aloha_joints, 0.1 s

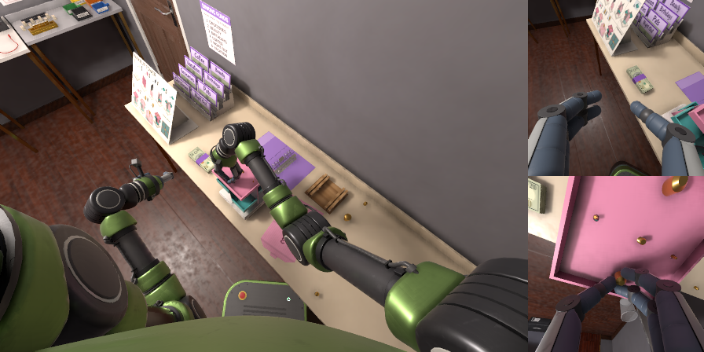R joints -36 29 74 28 -81 141, 510 166 224, -15 -6 -99, -19 -98 9, 0, tips 0 -7 144, 12 15 146, -12 4 145. L joints 43 -13 126 53 -89 61, 462 401 292, 67 24 -70, 34 -94 0, 40, tips 0 29 146, 12 -28 147, -12 -28 147. Torso joints 762. Base. Camera 100 7 971, 50 3 -87, 7 -100 0
[0.745, -0.229, 2.205, 0.931, -1.551, 1.065, 0.31, 0.000, 0.029, 0.146, 0.012, -0.028, 0.147, -0.012, -0.028, 0.147, -0.634, 0.506, 1.284, 0.493, -1.406, 2.463, 0.00, 0.000, -0.007, 0.144, 0.012, 0.015, 0.146, -0.012, 0.004, 0.145, 0.762, 0.000, 0.000, 0.000]

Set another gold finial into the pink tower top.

[0.745, -0.228, 2.204, 0.931, -1.551, 1.066, 0.32, 0.000, 0.028, 0.145, 0.012, -0.027, 0.147, -0.012, -0.027, 0.147, -0.634, 0.506, 1.280, 0.493, -1.404, 2.461, 0.04, 0.000, -0.011, 0.144, 0.012, 0.018, 0.146, -0.012, 0.008, 0.145, 0.762, 0.000, 0.000, 0.000]
